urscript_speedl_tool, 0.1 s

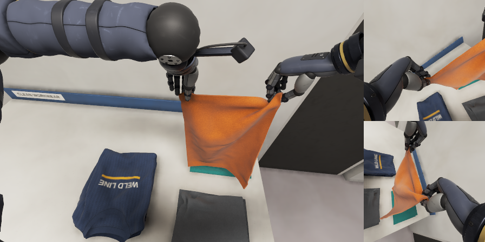R 241 285 319, -3 100 3, -71 -4 71, 0, tips 15 44 122, 21 58 125, 4 56 123, -13 53 122, -28 55 109. L 15 285 344, 0 100 4, -11 4 -99, 0, tips 16 -37 126, 25 -52 126, 5 -51 126, -13 -47 122, -27 -49 109. Base. Head 6 49. Camera 1599, 0 76 65, 100 0 0

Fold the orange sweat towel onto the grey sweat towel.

speedl(in_tool([0.000, 0.000, 0.000, 0.00, 0.00, 0.00]), a=5) # right
rq_move(255) # right
set_thumb([0.000, 0.000, 0.000]) # right
set_index([0.000, 0.000, 0.000]) # right
set_middle([0.000, 0.000, 0.000]) # right
set_ring([0.000, 0.000, 0.000]) # right
set_little([0.000, 0.000, 0.000]) # right
speedl(in_tool([0.000, 0.000, 0.000, 0.00, 0.00, 0.00]), a=5) # left
rq_move(255) # left
set_thumb([0.000, 0.000, 0.000]) # left
set_index([0.000, 0.000, 0.000]) # left
set_middle([0.000, 0.000, 0.000]) # left
set_ring([0.000, 0.000, 0.000]) # left
set_little([0.000, 0.000, 0.000]) # left
set_base([-0.112, 0.000, 0.00])
set_head([0.00, 0.00])
